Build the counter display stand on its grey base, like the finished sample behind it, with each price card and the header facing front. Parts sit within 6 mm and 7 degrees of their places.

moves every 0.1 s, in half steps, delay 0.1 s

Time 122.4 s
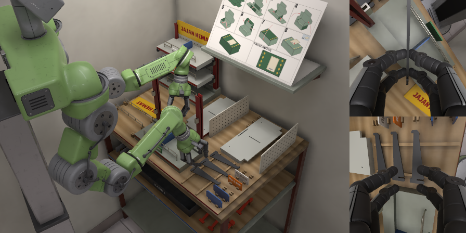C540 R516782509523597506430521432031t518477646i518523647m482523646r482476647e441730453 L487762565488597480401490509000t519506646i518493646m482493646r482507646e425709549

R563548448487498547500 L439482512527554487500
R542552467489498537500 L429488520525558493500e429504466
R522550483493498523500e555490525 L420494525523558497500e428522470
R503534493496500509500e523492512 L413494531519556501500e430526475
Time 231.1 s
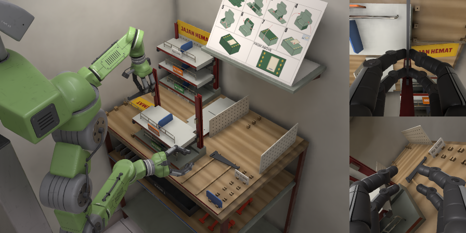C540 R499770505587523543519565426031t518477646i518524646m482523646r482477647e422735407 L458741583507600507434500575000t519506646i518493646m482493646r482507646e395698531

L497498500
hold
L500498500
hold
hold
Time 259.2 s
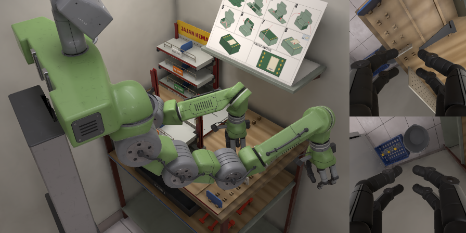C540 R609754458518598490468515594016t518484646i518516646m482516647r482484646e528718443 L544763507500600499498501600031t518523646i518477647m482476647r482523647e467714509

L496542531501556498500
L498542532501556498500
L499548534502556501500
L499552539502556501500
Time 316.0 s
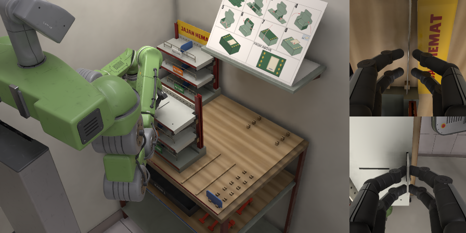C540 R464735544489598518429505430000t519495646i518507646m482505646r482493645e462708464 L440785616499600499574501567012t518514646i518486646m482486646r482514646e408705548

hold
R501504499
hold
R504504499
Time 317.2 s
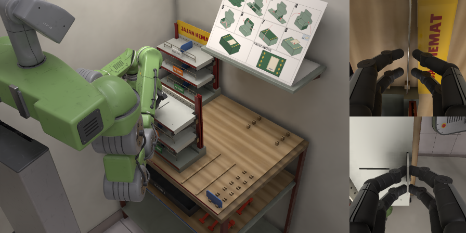C540 R464735544490598518429505430000t519495646i518507646m482505646r482493645e462708464 L440785616499600499574501567012t518514646i518486646m482486646r482514646e408705548

R503510497
R501514499
R501520499
R503522497
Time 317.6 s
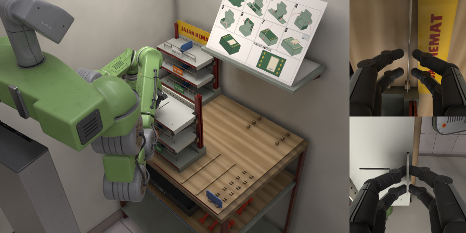C540 R464736544490598519429506430000t519495646i518507645m482505646r482493645e462709464 L440785616499600500574501567012t518514646i518486646m482486646r482514646e408705548

R503522497
hold
hold
R500512497
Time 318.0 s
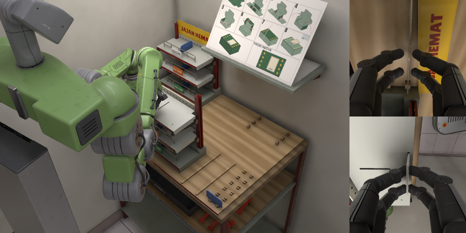C540 R465736544489598519429506430000t519495646i518507645m482505645r482493645e462709464 L440785616499600500574501567012t518514646i518486646m482486646r482514646e408705548

R497502497500500500500
R497496497
R497492497
hold
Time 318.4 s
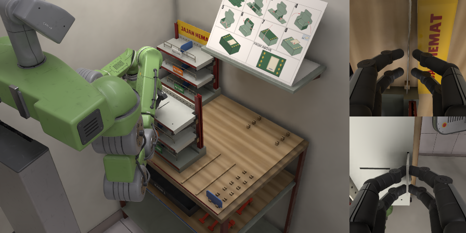C540 R464735544489598518429505430000t519495646i518507645m482505646r482493645e462708464 L440786616499600499574501567012t518514646i518486646m482486646r482514646e408705548

R499494496
hold
hold
hold
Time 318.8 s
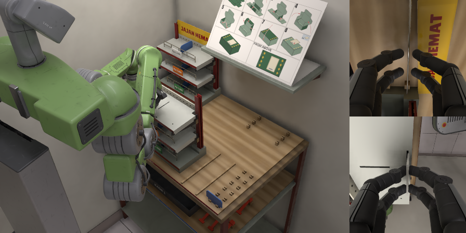C540 R464734544490598519429506430000t519495646i518507645m482505646r482493645e462708464 L440785616499600499574501567012t518514646i518486646m482486646r482514646e408705548

hold
R503500497
hold
hold
hold
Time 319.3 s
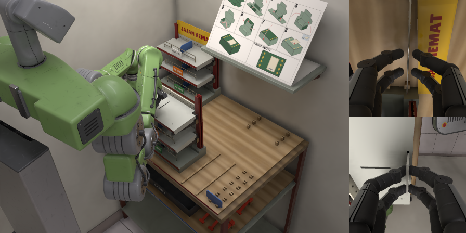C540 R465735544489598519429506430000t519495646i518507645m482505646r482493645e462708464 L440785616499600499574501567012t518514646i518486646m482486646r482514646e408705548

R502500496504502496500
R503502494507502493500
hold
hold
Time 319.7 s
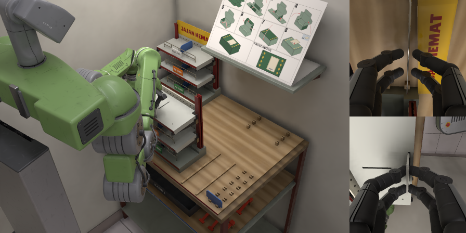C540 R465735544493597522428510431000t519495646i518507645m482505646r482493645e461710462 L440785616499600499574501567012t518514646i518486646m482486646r482514646e408705548

R500498497501500499500
hold
hold
R497498497
R497496497
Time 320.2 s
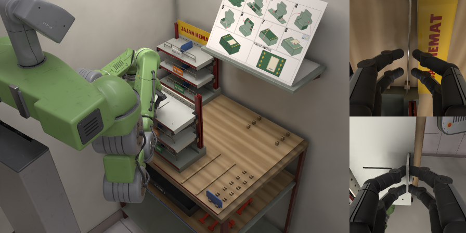C540 R465735544493597522428511431000t519495646i518507645m482505646r482493645e461710462 L440785616499600499574501567012t518514646i518486646m482486646r482514646e408705548

hold
hold
hold
R499502496
R499504496500502500500
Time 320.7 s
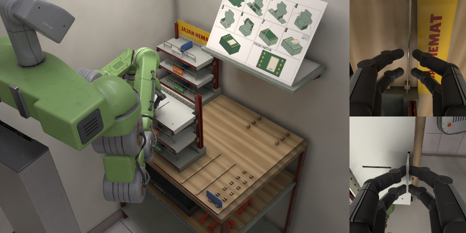C540 R464735544493597522428511431000t519495646i518507645m482505646r482493645e461710462 L440785616499600499574501567012t518514646i518486646m482486646r482514646e408705548

R499504496
R500502497
hold
R501502499
R503502500
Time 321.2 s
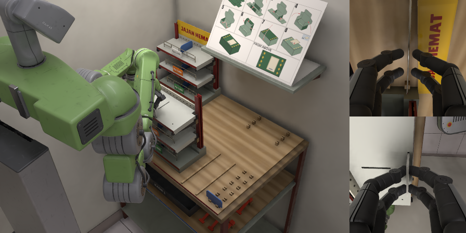C540 R464735544494597522428511432000t519495646i518507645m482505646r482493645e461710462 L440785616499600499574501567012t518514646i518486646m482486646r482514646e408705548

R503502500
hold
R499500496
R497502494
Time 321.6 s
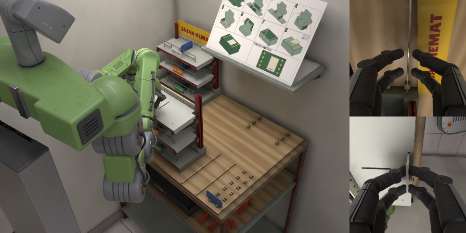C540 R464736544493597522428511432000t519495646i518507645m482505645r482493645e461710462 L440785616499600499574501567012t518514646i518486646m482486646r482514646e408705548

R496502493
R499502496
R500500497
R500502497
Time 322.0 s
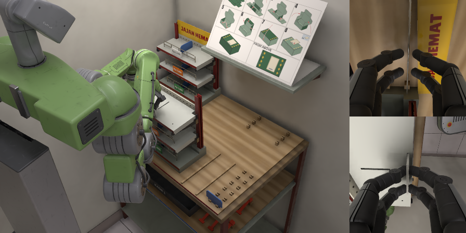C540 R464736544493597522428511432000t519495646i518507645m482505646r482493645e461711462 L440785616499600499574501567012t518514646i518486646m482486646r482514646e408705548

R500504497
R501508499
R501512499
hold
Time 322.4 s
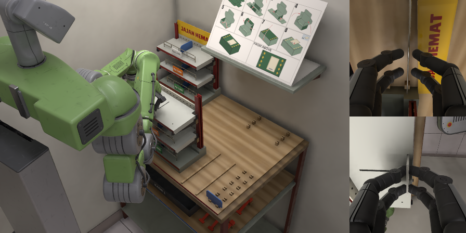C540 R464738544493597522428511432000t519495646i518507645m482505646r482493645e461712462 L440785616499600499574501567012t518514646i518486646m482486646r482514646e408705548

hold
Rt500519489i500473484m500473483r500526484 L500518497
Rt500507497i500490496m500490496r500510496 L500536497501502499500e505504509
R500500497t500499500i500501500m500501500r500499500 L499530496e503506506
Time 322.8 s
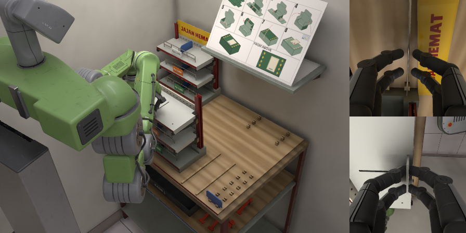C540 R464738544493597522428511432000t519494646i518507646m482506646r482492646e461712462 L440790616500600500574500567012t518514646i518486646m482486646r482514646e408705549

Rt500499500m500501500 Le501504501
Rt500499500i500501500m500501500r500499500
Rt500498500i500502500m500502500r500499500
Rt500495500i500505500m500505500r500495500
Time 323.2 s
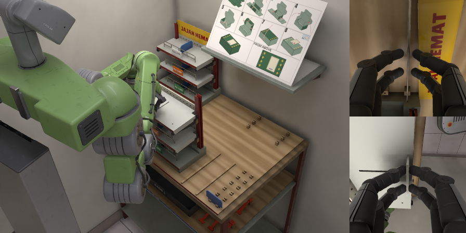C540 R464738544493597522428511432003t519491647i518510646m482508646r482490646e461712462 L440791616500600500574500567012t518514646i518486646m482486646r482514646e408706549

R500496497t500494500i500506500m500507500r500494500
R501478499i500504500m500505500r500496500
R503458497t500498500
R509448492i500500501
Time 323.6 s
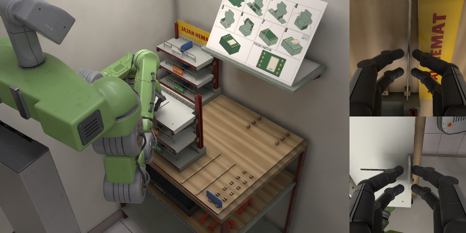C540 R465733544493597522428511432013t519486647i518514646m482514646r482485646e461710463 L440791616500600500574500567012t518514646i518486646m482486646r482514646e408706549

R522452485500502500500
R552472470504508504500
R580494457508512509500
R601514443508512509500
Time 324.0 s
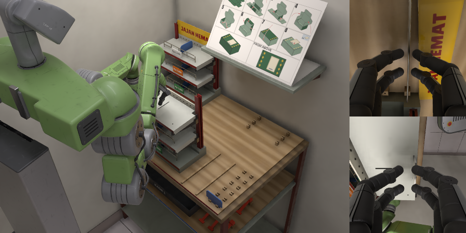C540 R474728540492596525424510436012t519486647i518514647m482514646r482485646e465708459 L440791616500600500574500567012t518514646i518486646m482486646r482514646e408706549

R606524438505510506500
R604532435503506503500
R599536433499504501500
R591546430494500500500e515508466
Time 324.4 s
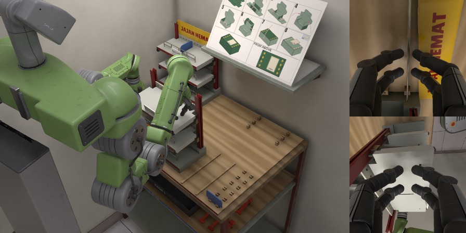C540 R498735525489595528421509440012t519486647i518514647m482514646r482485646e470712450 L440791616500600500574500567012t518514646i518486646m482486646r482514646e408706549

R581558429492498497500e511508471
R571574433489498497500e505516473
R561588437487496495500
R554596438487496495500
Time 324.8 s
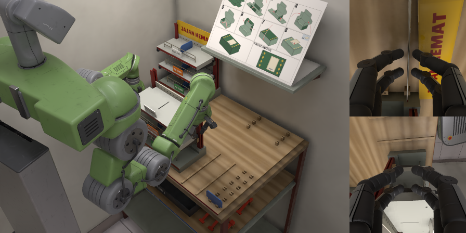C540 R513752511490597521422506437012t519486647i518514647m482514646r482485646e471716444 L440791616500600500574500567012t518514646i518486646m482486646r482514646e408706549

R551596438487496495500
R548592435487496495500
R547588431486494494500
R549584426485496490500
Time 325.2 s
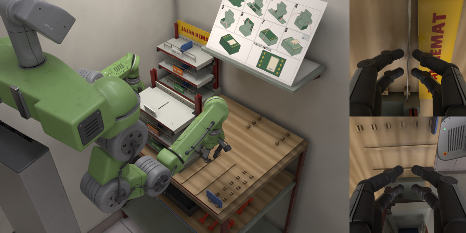C540 R522769499492599513424502435012t519486647i518514647m482514646r482485646e471721440 L440791616500600500574500567012t518514646i518486646m482486646r482514646e408706549

R549580426482496487500
R541568436482496487500
R534550451485498490500
R521526472
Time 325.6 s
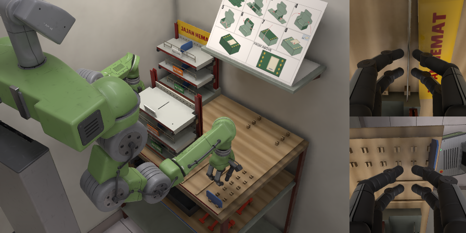C540 R531783486499600501426500433012t519486647i518514647m482514646r482485646e471725438 L440791616500600500574500567012t518514646i518486646m482486646r482514646e408706549

R506508489
R497500497499500499500
hold
R499498499
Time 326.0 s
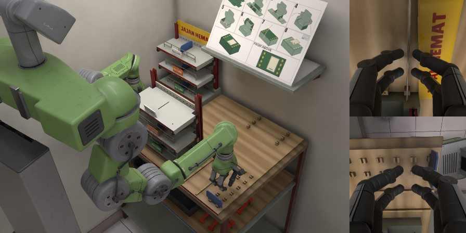C540 R532784485500600499426500433012t519486647i518514647m482514646r482485646e471726438 L440791616500600500574500567012t518514646i518486646m482486646r482514646e408706549

Lt500498500i500502500m500502500r500498500
Lt500496500i500504500m500504500r500496500
Lt500496500
Lt500496500i500504500m500504500r500496500
Lt500496500i500504500m500504500r500496500
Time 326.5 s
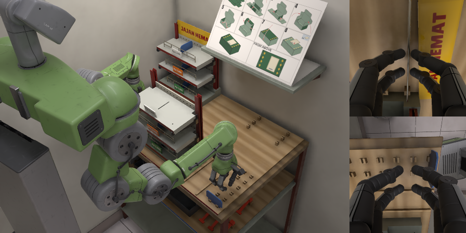C540 R532784485500600499426500433012t519486647i518514647m482514646r482485646e471726438 L440791616500600500574500567005t518511646i518489646m482489646r482511646e408706549

Lt500496500i500504500m500504500r500496500
Lt500495500i500505500m500504500r500496500
Lt500498499i500503499m500503499r500497499
Lt500495497i500509496m500508496r500492496
Lt500491495i500514493m500514493r500486493
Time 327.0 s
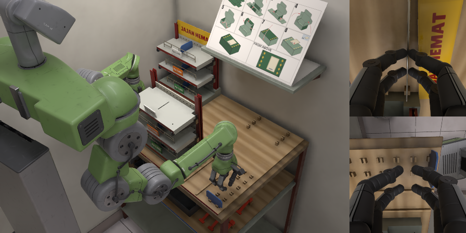C540 R532784485500600499426500433012t519486647i518514647m482514646r482485646e471726438 L440791616500600500574500567000t518508647i518492647m482492647r482508647e408706549

L499496496t500490495i500514493m500514493r500486493
L499480499
L499464499m500513494
L497468497
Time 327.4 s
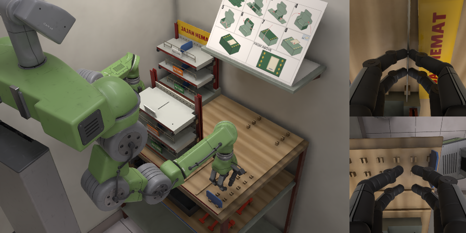C540 R532784485500600499426500433012t519486647i518514647m482514646r482485646e471726438 L440787616500600500574500567000t518507646i518493646m482493646r482507646e408706548

L497486494
hold
hold
hold
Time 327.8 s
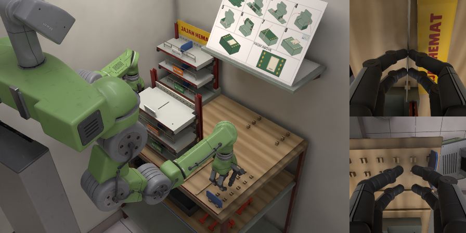C540 R532784485500600499426500433012t519486647i518514647m482514646r482485646e471726438 L440786616500600500574500567000t518507646i518493646m482493646r482507646e407706548

hold
R499484499 L492464488499506501500
R499472499 L482430478496514501500
R497464497 L474410467492530497500
